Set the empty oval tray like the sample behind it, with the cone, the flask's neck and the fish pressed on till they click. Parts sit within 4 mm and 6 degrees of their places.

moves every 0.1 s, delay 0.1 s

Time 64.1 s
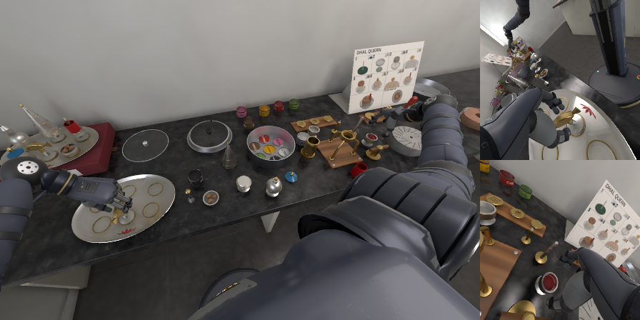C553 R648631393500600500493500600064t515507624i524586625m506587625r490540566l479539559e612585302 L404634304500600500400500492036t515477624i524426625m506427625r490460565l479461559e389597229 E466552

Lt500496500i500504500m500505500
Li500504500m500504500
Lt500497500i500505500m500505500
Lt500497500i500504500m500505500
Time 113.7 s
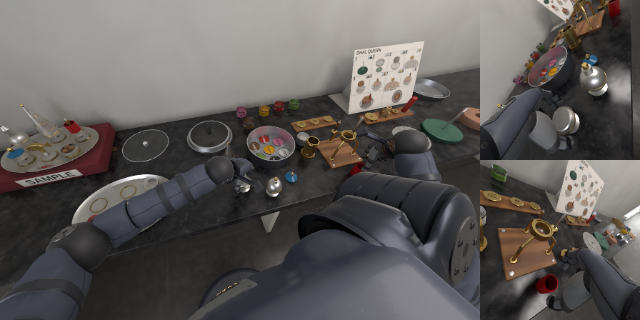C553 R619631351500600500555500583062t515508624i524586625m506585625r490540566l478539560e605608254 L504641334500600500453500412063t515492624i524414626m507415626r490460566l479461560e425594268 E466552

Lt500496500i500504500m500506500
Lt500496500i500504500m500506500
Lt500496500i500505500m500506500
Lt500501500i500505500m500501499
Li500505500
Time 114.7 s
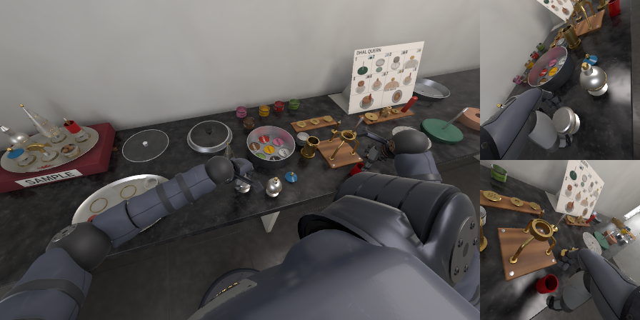C553 R619631351500600500555500583062t515508624i524586625m506585625r490540566l478539560e605608254 L504641334500600500453500412050t515487624i524422625m506423625r490460565l479461558e425594268 E466552

L499484499t500488499r500500497
L495472500r500500497l501500498
L487461500499498500500r500500497l500500498e485474509
L478457499499497500500e476467507
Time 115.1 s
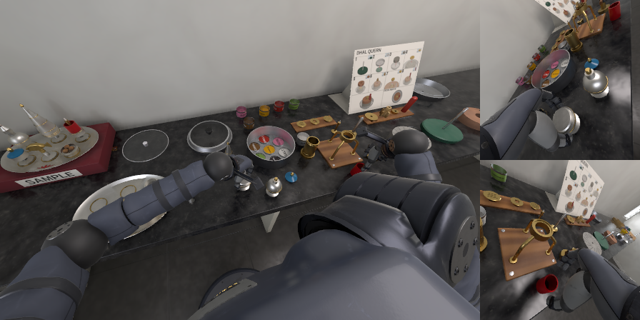C553 R619631351500600500555500583062t515508624i524586625m506585625r490540566l478539560e605608254 L503635334500600500453500412049t515487624i524422626m507423625r490460561l479460555e423591269 E466552

L469459498500497500500r500499497l500500498e474476499
L460469498500496500500
L452481497500495500500
L448490497500495500500i499505499r499499499l500499499
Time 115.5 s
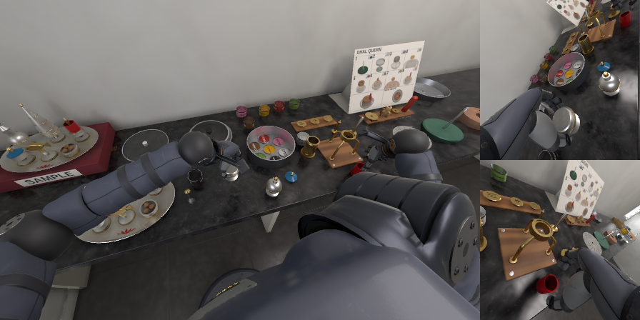C553 R619631351500600500555500583062t515508624i524586625m506585625r490540566l478539560e605608254 L490618333500600500457500410049t515487624i524422626m507423625r491460558l479460553e412581268 E466552

L446496497499495500500
L446499498499495500500
L447500498500495501500r500499499l500499499
L447500497500495501500
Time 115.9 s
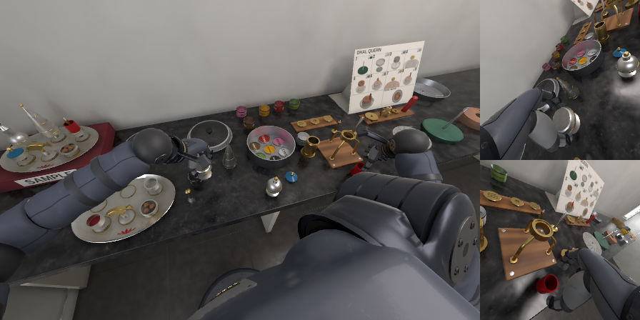C553 R619631351500600500555500583062t515508624i524586625m506585625r490540566l478539560e605608254 L468616332500600500464500407049t515487624i524422625m507423625r490459557l478459552e398580258 E466552

L447500497500495500500e475494472
L446500497500494500500e477493472
L446499498500494500500e480493474
L447500497500495500500
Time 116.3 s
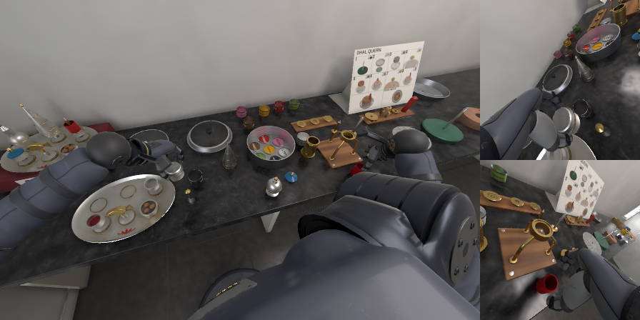C553 R619631351500600500555500583062t515508624i524586625m506585625r490540566l478539560e605608254 L442616331500600500473500404049t515487624i524422625m507423625r490458556l478459551e385577242 E466552

L447500497500495500500
L446501497500495500500
L447503497500495500500
L449510498500495501500
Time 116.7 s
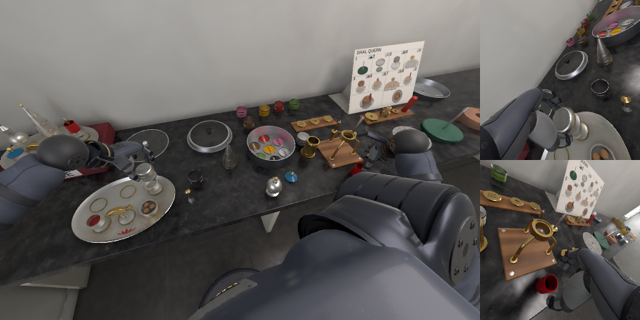C553 R619631351500600500555500583062t515508624i524586625m506585625r490540566l478539560e605608254 L421616329500600500479500402049t515487624i524422625m507423625r490458556l478459551e381576234 E466552

L454521498500495501500
L462531498500496500500
L471538498500497500500e501511491
L481536499500498500500e502510495
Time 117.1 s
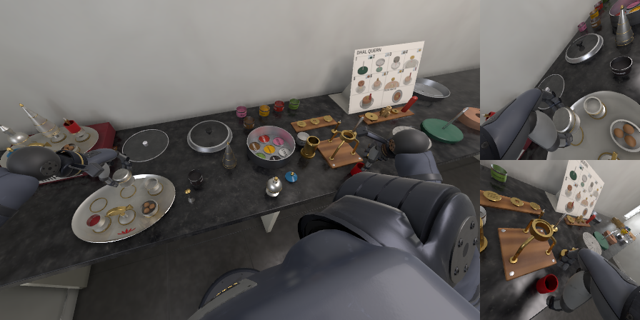C553 R619631351500600500555500583062t515508624i524586625m506585625r490540566l478539560e605608254 L402624328500600500486500401049t515487624i524422625m507423625r490458556l478459551e379578227 E466552

L489527499500498501500
L495515500
L499506500
hold
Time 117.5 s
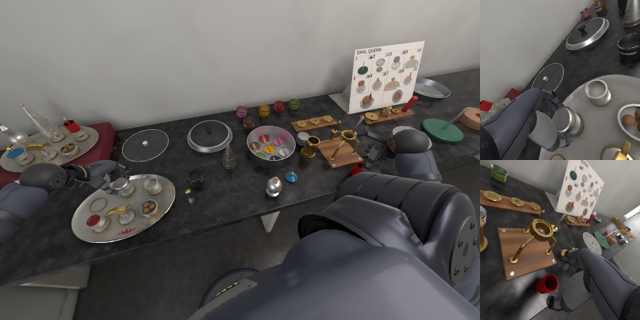C553 R619631351500600500555500583062t515508624i524586625m506585625r490540566l478539560e605608254 L396636328499600500489500401049t515487624i524422625m507423625r490458556l478459551e380582225 E466552

hold
hold
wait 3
L499503500
L499507500500500501500
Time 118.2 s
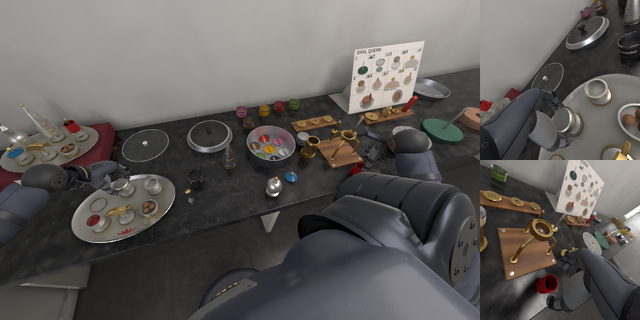C553 R619631351500600500555500583062t515508624i524586625m506585625r490540566l478539560e605608254 L396637328499600500489500401049t515487624i524422625m507423625r490458556l478459551e380582225 E466552

L499508499
L500506499t501488499m499508498r500499500
L500503500
L501501500
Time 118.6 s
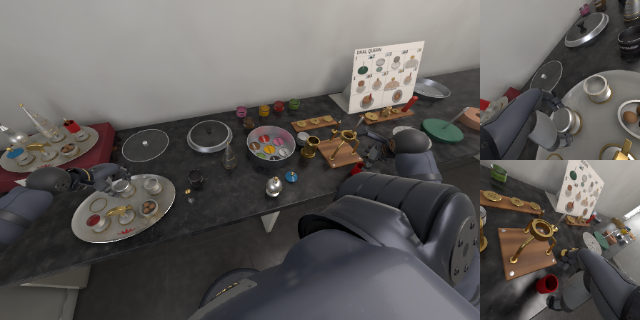C553 R619631351500600500555500583062t515508624i524586625m506585625r490540566l478539560e605608254 L395640328498600500489500401049t516487624i524422625m506424625r490458556l478459551e380583226 E466552

L500500500
hold
hold
hold
R500506500500501500500t500502500i500499500m500499500
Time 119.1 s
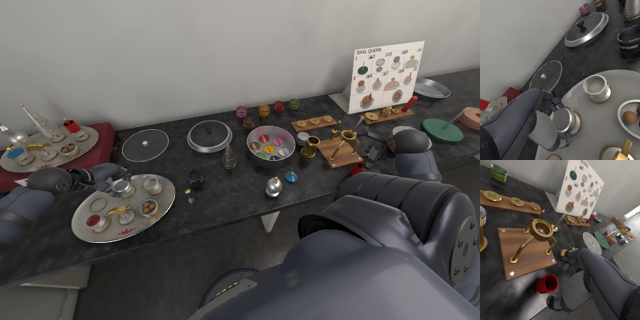C553 R619631351500600500555500583062t515508624i524586625m506585625r490540566l478539560e605608254 L395640328498600500489500401049t516487624i524422625m506424625r490457556l478459551e380583226 E466552

R499513500t500507500i499497500m500497500r500500499l501501499
R499518500t500502500i500499500m500499500r500501500
R500519500t500506500i500497500m500497500r500500499
R500516500t500498500i500499500m500499500r500500501l500500501
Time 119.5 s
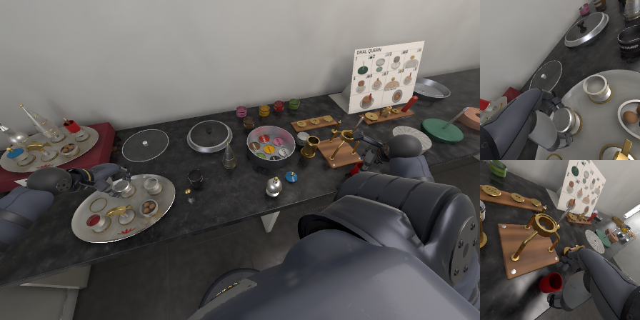C553 R618637351500600500556500583056t515512624i524584625m506583625r490540565l479540559e603609254 L395640328498600500489500401049t516487624i524422625m506424625r490457556l478459551e380583226 E466552

R500511500t500498500 Lt499487499
R500506500m500501500
hold
hold
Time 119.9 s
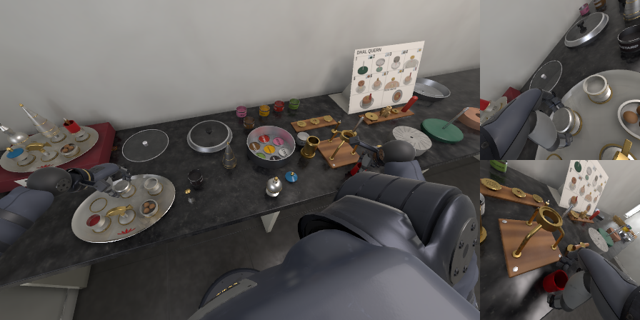C553 R618641352500600500556500583057t515511624i524583625m506583625r490540566l479539560e601611253 L395640328498600500489500401049t515487625i524422625m506424625r490457556l478459551e380583226 E466552

hold
Rt500505500i500495500m500495500 Lt500494499i500502500m500504499
Lt501500500i500500501m500501500
Rt500505500i500495500m500495500 Lt500501500i500498500m500498500
Rt500504500i500495500m500495500 Lt500502500i500497500m500497500
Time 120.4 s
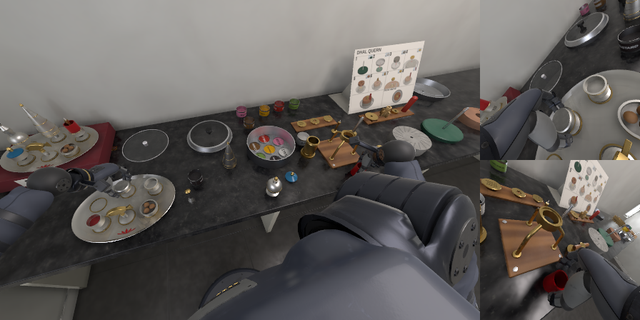C553 R618641352500600500556500583048t515515624i524578626m506578625r490540566l479539560e601611253 L395640328498600500489500401051t515489624i524422626m506423625r490457556l478459551e380583226 E466552

Rt500504500i500495500m500495500 Lt500503500i500496499m500496500
Rt500504500i500495500m500495500 Lt500507500i500492500m500491500r500501502l500501501
Rt500504500i500495500m500495500 Li500492500m500490500r500503503l501503503
Rt500504500i500495500m500495500 Lr500502506l501502505
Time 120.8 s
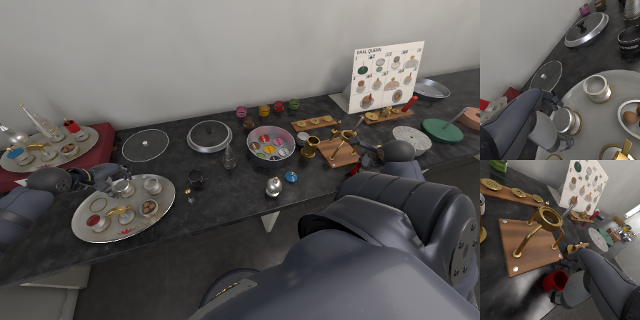C553 R618641352500600500556500583038t515519624i524572626m506572625r490540566l479539560e601611253 L395640328498600500489500401064t515494625i524415625m506416625r490458557l478459552e380583226 E466552

Rt500501500i500494500m500495500 Lt500501500r500501504l500501503
Rt500502500i500499500m500499500 Ll500500502
Rt500507499i500498499m500498499r500500499l500500499 Lr500500502l500500502
Rt501512498i499497499m500497498r500500497l500500497
Rt501513498i499495499m500495498 Lr500500502l501500502
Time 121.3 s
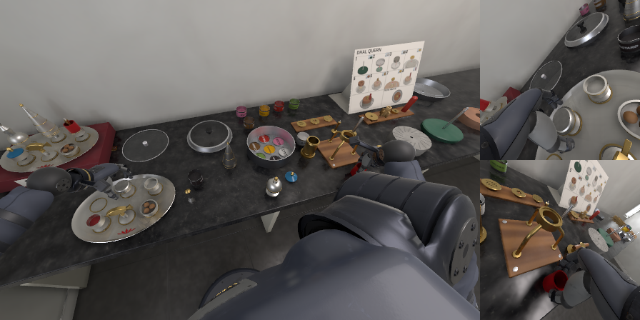C553 R618641352500600500556500583034t515521625i524569625m506570625r490540565l479539559e601611253 L395640328498600500489500401070t515496625i524411625m506411625r490460563l478461557e380583226 E466552

Rm500494498r500500497l501500497 Lr500500502l501500502
R499494500t501512497i499493498m500493498r500500497 L500496499r500500502
R498485500r500500497l501501498 L499487498r500500502l500500501
R490474502t500508499i500495499m500495499r500500497l500500498 L495477493501497500500
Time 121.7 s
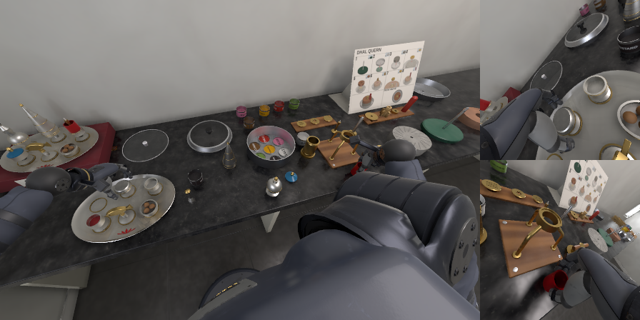C553 R618639352500600500556500583033t515521624i523569625m506570625r490540562l479540556e602611253 L395639327498600500489500401070t515496625i524411625m506411625r490460565l479461559e380583225 E466552

R478467505500499500500t500509499r500500497l500500498 L488470484500493500500
R469462508500498500500l500500498e510493520 L482466477500491500500
R465461509500498500500t501511498m500495498r500501498l500501498e511491526 L479465473500490499500
R462462510500498500500t501512498i499495499m500494498l500501498e510491532 L477469469500488499500
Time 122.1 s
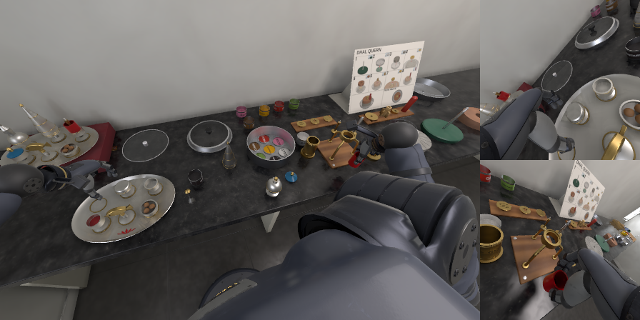C553 R606623355500600500554500584033t515521625i524568625m506570625r491540558l479540553e606608261 L389624319499600500501500400070t515496625i524411625m506411625r490460566l479461559e375576215 E466552

R461463510500498500500t501513497i499494499m500493498r499501499e509491537 L475474466500488499500
R460465510500498500500r499501499l500501499e508489540 L474480464499488500500
R458468510500497500500e508485542 L472486462499488500500
R455473510499496500500r500501499e515472541 L471491461500488499500
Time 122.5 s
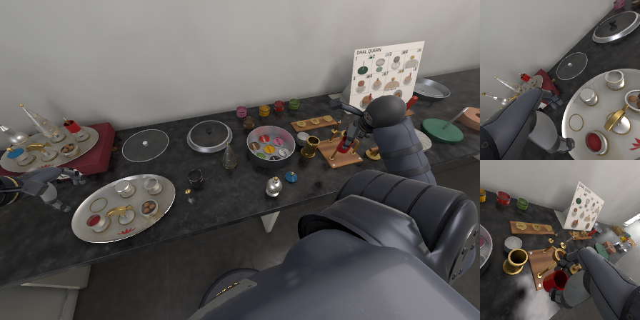C553 R591609358501600501552499585033t515521624i524568626m507570625r490541557l478541551e608605273 L379615305499600500517500402070t515496625i524411625m506411625r490460566l479461559e373571204 E466552

R451479509499496501500e516464541 L470495460500488499500
R448486508500495501500e508468541 L470497460500488499500
R447492507500495501500e500473542 L471500459499488500500
R446496507500494501500e497471543 L472500461499489500500
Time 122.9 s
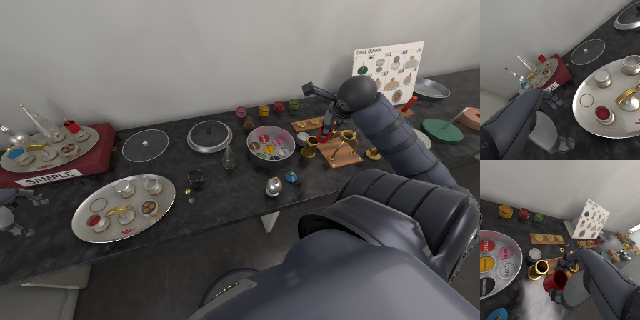C553 R569602362500600500546500589033t515521624i524568626m507570626r490542556l478542551e613592291 L367613288500600500535500406070t515496625i524411625m506411625r490460566l479461559e373566186 E466552

R446499506500493500500e496463544 L473500464500489500500
R454500504500494500500e495460539 L479500472500492499500
R468500502500496501500e496466527 L488500484500495500500
R477500501500497502500 L495500493
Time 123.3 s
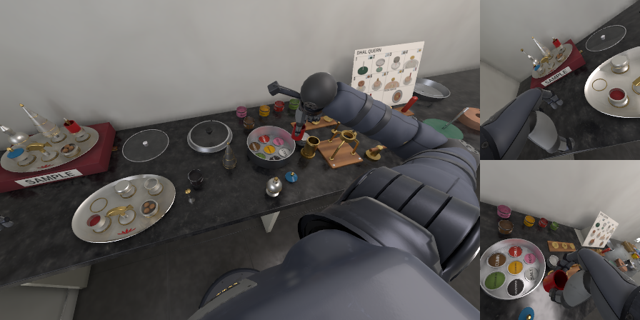C553 R549601363502600500539499592033t515521624i524568626m507570626r490542556l478542551e612576310 L357613274500600500547500412070t515496625i524411625m506411625r490460566l479461559e377560173 E466552

R480500501500497502500e495472516 L497500495500499500500
R482500501500497501500e492481515 L497500495499499500500
R481500501500497500500e488503515 L497500495499498500500
R470500500500495501500t501509499i499496499m499495499r500501499 L497500497
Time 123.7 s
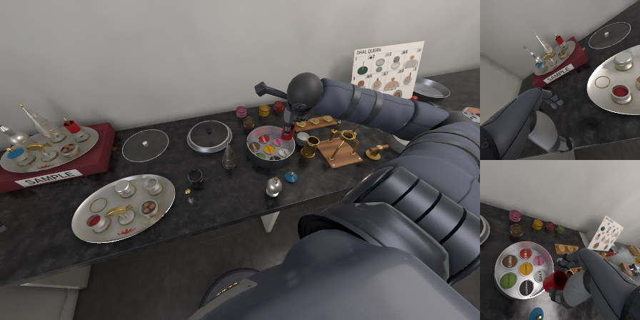C553 R541601364501600500535500594033t515521624i524568626m507570626r490542556l478542551e609565317 L355613272500600500549500413070t515496625i524411625m506411625r490460566l479461559e377559171 E466552

R458500499500493501500e460544526
R449500499500491500500r500501500e453533530
R446499498500490500500m500495498e454519529
R445499495500489500500e455508527
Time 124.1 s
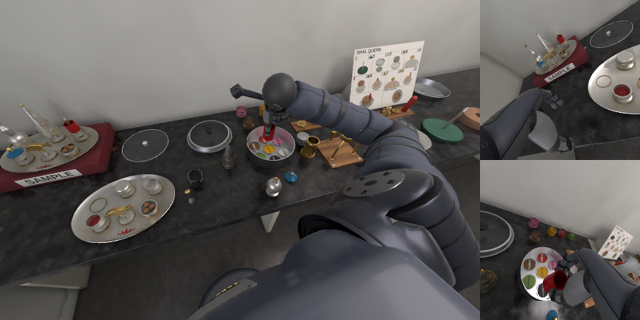C553 R522601363500600500525500597033t515521625i524569626m506570626r490543556l478542551e594579327 L355613271500600499550500414070t515496625i524411625m506411625r490460566l479461559e377559170 E466552

R446499493500488500500e457502524
R447499491500487501500e457502520
R447499490500487501500t501512498i499495499e457505516
R447500490500486500500t501510498i500496499e456507513
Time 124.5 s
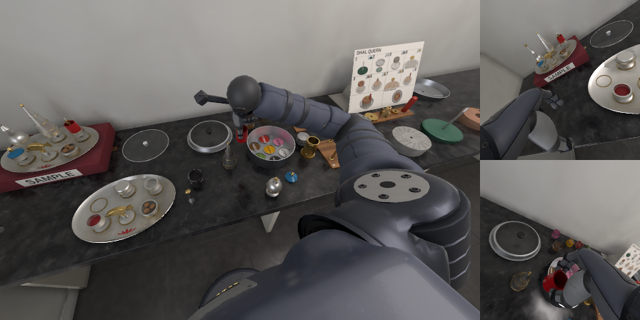C553 R499601360500600500507500600033t515521625i524569626m506570625r490543556l478542551e575581338 L355613271500600499550500414070t515496625i524411625m506411625r490460566l479461559e377559171 E466552

R447500489500485500500e456507509
R448500486500484501500e458505506
R448499485500484501500t500509498e460501505
R449500484500483501500
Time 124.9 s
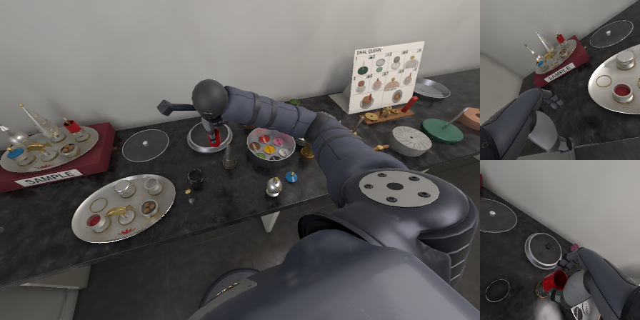C553 R473601353501600500481500598033t516521624i524569625m506570625r490543556l478542551e551584343 L355613271500600499550500414070t515496625i524411625m506411625r490460566l479461559e377559171 E466552

R449500483500483501500t500511498i499495499
R450502482500483500500t500513498i499494499m500494499e465495501
R451504481500482500500m500494498e467494500
R452511480500482501500e470501496
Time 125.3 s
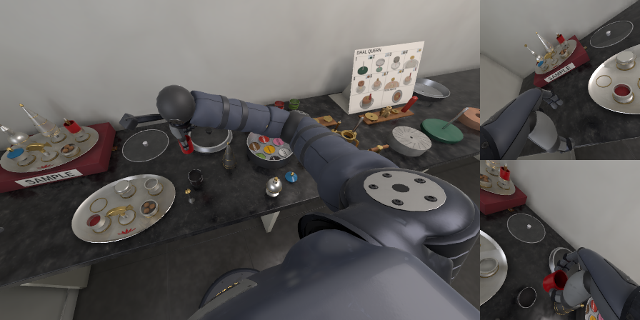C553 R454602346501600500460501591033t515521624i524569626m506570626r490543556l478542551e539583343 L355613271500600499550500414070t515496625i524411625m506411625r490460566l479461559e377559170 E466552

R454518480500482501500m500493498
R457525481500482501500
R461531482500483501500
R465534483500484501500e482518486
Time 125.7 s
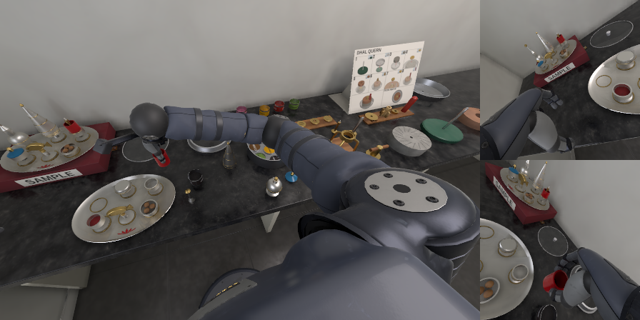C553 R435610338501600500437500577033t515521625i524568626m506570626r490543556l478542551e526585340 L355613271500600499550500414070t515496625i524411625m506411625r490460566l479461559e377559171 E466552

R469536484500486501500e485518486
R476531487500489501500
R485522492500492501500
R493512496
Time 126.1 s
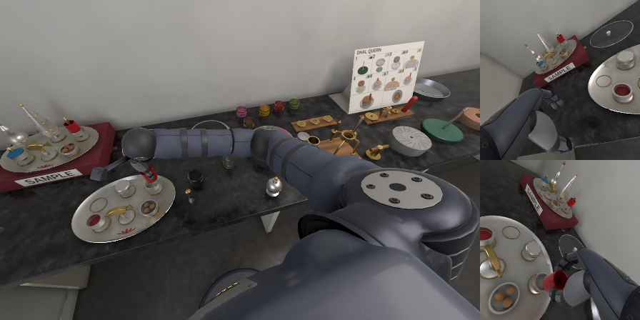C553 R422624332500600501423500564033t515521625i524568626m506570626r490543556l478542551e519591334 L355613271500600499550500414070t515496625i524411625m506411625r490460566l479461559e377559171 E466552

R498506498500499500500t501511498i499495499m500494498
R500502499500499500500t501509498i499496499m500495498
R500500500
hold
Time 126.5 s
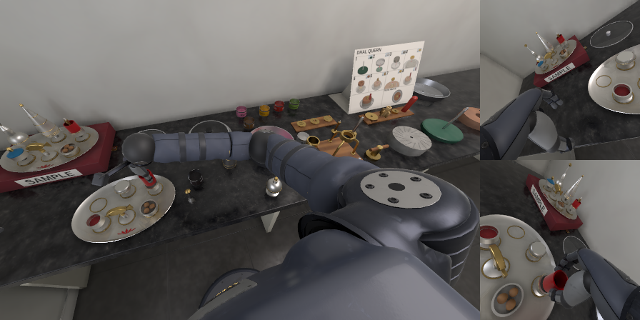C553 R421626331500600500421500561033t515521624i524568626m506570625r490543556l478542551e518592333 L355613271500600500550500414070t515496625i524411625m506411625r490460566l479461559e377559171 E466552

hold
hold
R500503500499500500500
R499507499498500500500
R499509499
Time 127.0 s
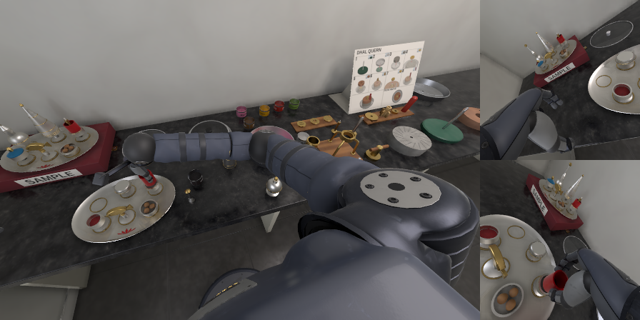C553 R421627331500600499421501562033t515521624i524568626m506569625r490543556l478542551e518592333 L355613271500600499550500414070t515496625i524411625m506411625r490460566l479461559e377559171 E466552

R499510500
R500510500
R501509500
R501505500
